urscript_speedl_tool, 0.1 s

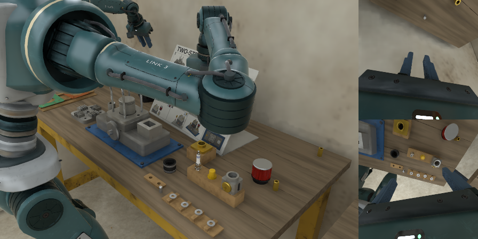R 75 357 771, -1 100 1, 96 1 -29, 110. L -154 411 1552, 27 86 43, -85 0 53, 26. Base. Camera 619, 0 46 89, 100 0 0

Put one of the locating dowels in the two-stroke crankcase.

speedl(in_tool([0.000, 0.000, 0.000, 0.00, 0.00, 0.00]), a=5) # right
rq_move(0) # right
speedl(in_tool([0.027, 0.005, 0.042, -0.05, 0.00, -0.07]), a=5) # left
rq_move(196) # left
set_base([0.000, 0.000, 0.00])
